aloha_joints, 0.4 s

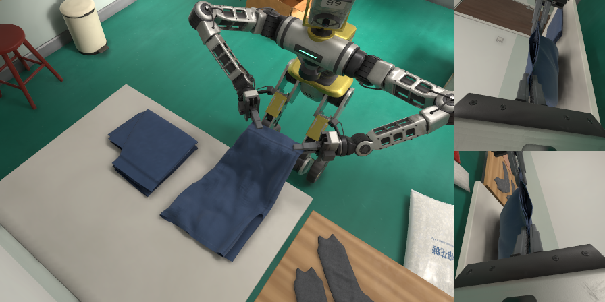R joints 114 32 -125 119 -32 -37 -130, 492 42 167, 62 78 -3, 5 0 100, 6. L joints -42 107 28 120 -115 -19 -60, 487 187 167, 66 -75 -5, -7 0 -100, 5. Torso joints 239. Base. Camera 1124 379 1052, -46 -34 -82, -62 79 2
[-0.741, 1.875, 0.497, 2.103, -2.000, -0.327, -1.054, 0.05, 1.985, 0.564, -2.176, 2.081, -0.552, -0.641, -2.275, 0.05, 0.239, 0.000, 0.000, 0.000]

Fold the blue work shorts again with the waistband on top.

[-0.766, 1.876, 0.506, 2.102, -1.979, -0.335, -1.088, 0.00, 1.971, 0.563, -2.180, 2.080, -0.569, -0.650, -2.273, 0.04, 0.280, 0.000, 0.000, 0.000]
